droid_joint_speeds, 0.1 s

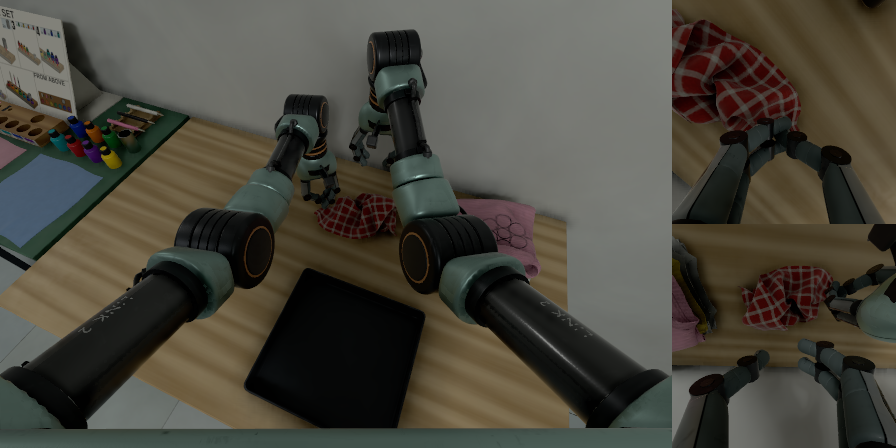R joints 54 -17 61 -12 -110 -64, 651 -88 970, 8 1 -100, 29 96 3, 31, tips 0 -25 145, 12 23 147, -12 23 147. L joints 55 -18 35 -3 -96 -53, 625 32 855, -10 -9 -99, -38 93 -5, 0, tips 0 -2 141, 12 0 145, -12 2 143. Torso joints 706. Base. Head 0 54. Camera 128 0 1457, 58 0 -81, 0 -100 0

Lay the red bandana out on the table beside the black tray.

[0.00, 0.00, 0.00, 0.00, 0.00, 0.00, 0.75, 0.000, 0.000, 0.000, 0.000, 0.000, 0.000, 0.000, 0.000, 0.000, 0.00, 0.00, 0.00, 0.00, 0.00, 0.00, 1.00, 0.000, 0.027, 0.010, 0.000, -0.025, 0.014, 0.000, -0.022, 0.006, 0.000, 0.000, 0.000, 0.00, 0.00, 0.00]
